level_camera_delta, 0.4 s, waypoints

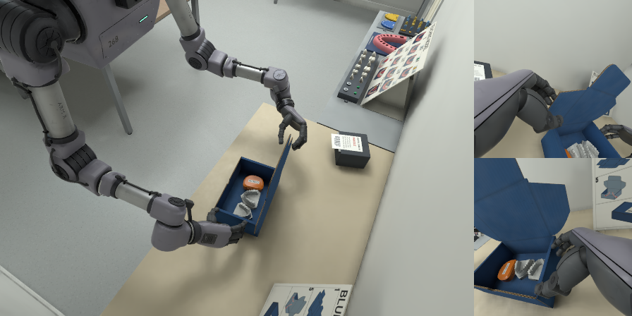R -2 861 432, 30 61 73, 89 9 -44, 77, tips 20 3 125, 25 99 125, 5 90 125, -15 91 122, -37 90 109. L 197 778 677, -38 37 -85, -90 9 44, 30, tips 15 -24 124, 23 -70 125, 5 -70 125, -13 -70 122, -33 -70 109. Base. Camera 944, 2 79 61, 100 -3 0

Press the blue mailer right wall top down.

R496510504499500500470t496517500i499482501m500496500r500500500l500500500 L499500501500500500501t500500500i500501500m500500500r500500500l500499500 B500500500
